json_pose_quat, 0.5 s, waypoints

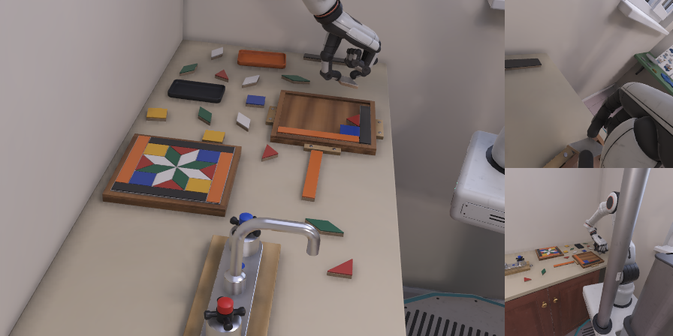R 501 -70 62, 0 -1 -100, -76 -65 0, 12, tips 25 43 154, 25 89 156, 9 64 89, -14 60 80, -31 59 72. Base. Camera 167 1438 768, 29 -79 -54, -92 -39 7
{"arm": {"position": [0.501, -0.070, 0.062], "rotation": [0.003, 0.909, -0.417, 0.004], "gripper": 0.012, "thumb": [0.025, 0.043, 0.154], "index": [0.025, 0.089, 0.156], "middle": [0.009, 0.064, 0.089], "ring": [-0.014, 0.060, 0.080], "little": [-0.031, 0.059, 0.072]}, "base": [0.000, 0.000, 0.000]}

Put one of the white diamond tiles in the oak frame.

{"arm": {"position": [0.473, 0.038, 0.048], "rotation": [0.001, 0.959, -0.282, 0.003], "gripper": 0.000, "thumb": [0.025, 0.052, 0.151], "index": [0.027, 0.080, 0.152], "ring": [-0.015, 0.062, 0.079], "little": [-0.030, 0.059, 0.072]}}
